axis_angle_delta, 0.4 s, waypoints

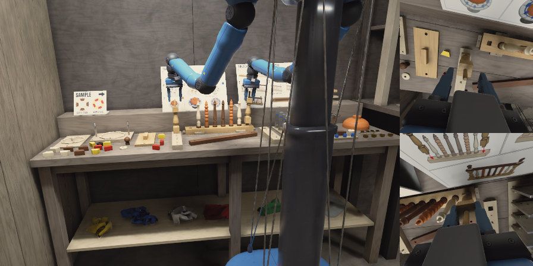R 644 18 203, 15 7 -99, 0 -100 -7, 35. L 554 483 232, 10 0 -99, 0 -100 0, 53. Base. Camera -1047 484 478, 96 -8 -27, -9 -100 -3

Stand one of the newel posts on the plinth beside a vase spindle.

right position: -0.5 0.6 -0.4; rotation: -0.62 -0.78 -0.05 2.7; gripper: 2.6
left position: 0.0 0.0 0.0
base: 0.0 0.0 0.0
